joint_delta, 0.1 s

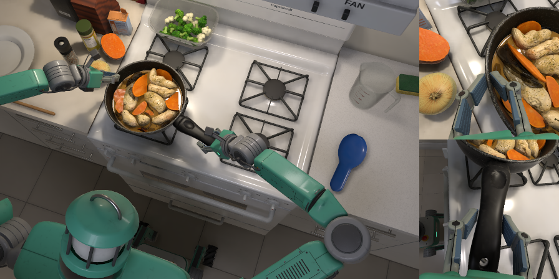R joints 117 44 62 115 115 30 -15, 501 -96 112, 22 67 -71, 95 -32 -1, 37. L joints 124 51 50 105 96 32 39, 619 270 116, 55 -39 -74, -29 -92 26, 6. Torso joints 299. Base. Camera 99 -255 1282, 33 12 -94, 31 -95 -1

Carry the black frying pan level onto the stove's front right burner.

R505506504503503504499490 L507504504502506506487494
